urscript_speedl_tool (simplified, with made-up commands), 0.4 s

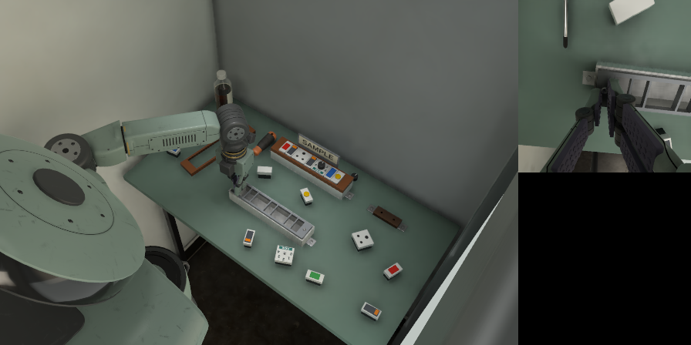R -74 1073 767, 0 100 0, 85 0 -52, 7. Base. Camera 1130, -1 80 60, 100 1 0

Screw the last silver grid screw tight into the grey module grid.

speedl(in_tool([0.006, -0.012, 0.000, 0.00, 0.00, 2.15]), a=5)
rq_move(255)
set_base([0.000, 0.000, 0.000])
